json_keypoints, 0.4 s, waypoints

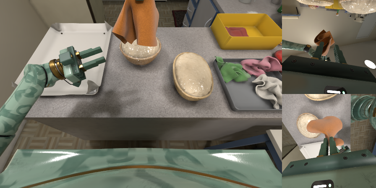R 469 4 373, 5 0 -100, -100 -1 -5, 6. L 442 143 206, 36 -93 12, 91 37 17, 34. Base. Head 0 60. Camera 119 0 498, 50 0 -87, 0 -100 0
{"right": {"points": [463.1, 3.6, 492.8, 482.4, 4.2, 373.7, 456.1, 3.8, 372.3]}, "left": {"points": [399.3, 254.7, 192.1, 466.6, 153.5, 210.5, 417.5, 133.5, 201.5]}, "base": [0.0, 0.0, 0.000], "head": [0.002, 1.049]}

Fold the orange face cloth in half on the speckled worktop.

{"right": {"points": [464.9, 4.0, 504.9, 484.7, 4.5, 385.8, 457.4, 4.1, 384.4]}, "left": {"points": [438.2, 222.3, 172.8, 490.9, 122.4, 220.3, 446.1, 105.0, 207.1]}, "base": [0.0, 0.1, 0.000]}
